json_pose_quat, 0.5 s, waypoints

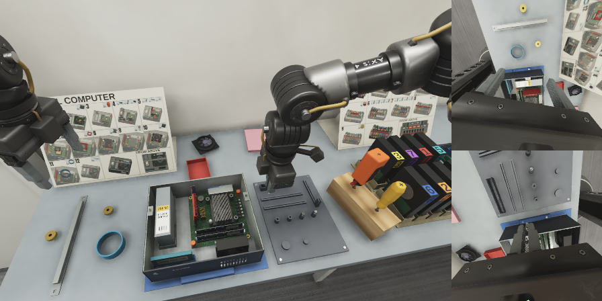R 460 -142 147, 0 0 -100, -99 -12 0, 8. L 430 311 307, 0 0 -100, 97 -23 0, 87. Base. Head -3 47. Camera 130 -4 647, 68 -4 -73, -5 -100 0
{"right": {"position": [0.460, -0.142, 0.147], "rotation": [0.001, -0.748, 0.663, 0.000], "gripper": 0.008}, "left": {"position": [0.430, 0.311, 0.307], "rotation": [0.000, 0.784, 0.621, 0.000], "gripper": 0.087}, "base": [0.000, 0.000, 0.000], "head": [-0.051, 0.820]}

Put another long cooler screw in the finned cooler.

{"right": {"position": [0.499, -0.047, 0.123], "rotation": [0.003, -0.748, 0.663, 0.001], "gripper": 0.005}, "left": {"position": [0.430, 0.311, 0.306]}, "base": [0.000, 0.000, -0.001], "head": [-0.049, 0.821]}
